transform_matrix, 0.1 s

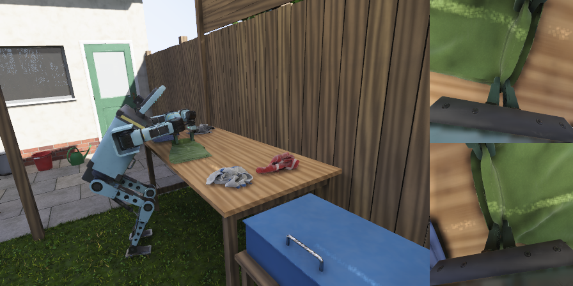R 408 120 233, 13 3 -99, 29 -96 1, 8. L 540 155 234, -5 -1 -100, -29 96 0, 8. Base. Camera 355 -1878 776, 18 94 -28, 98 -20 -6
right matrix: 0.948 0.289 0.132 0.408 0.287 -0.957 0.029 0.120 0.134 0.010 -0.991 0.233; gripper: 0.008
left matrix: -0.955 -0.292 -0.053 0.540 -0.291 0.956 -0.015 0.155 0.055 0.001 -0.999 0.234; gripper: 0.008
base: 0.000 0.000 0.000

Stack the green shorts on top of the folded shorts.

right matrix: 0.948 0.289 0.131 0.409 0.288 -0.957 0.029 0.116 0.134 0.011 -0.991 0.258
left matrix: -0.955 -0.292 -0.050 0.542 -0.292 0.956 -0.014 0.151 0.052 0.001 -0.999 0.258; gripper: 0.004
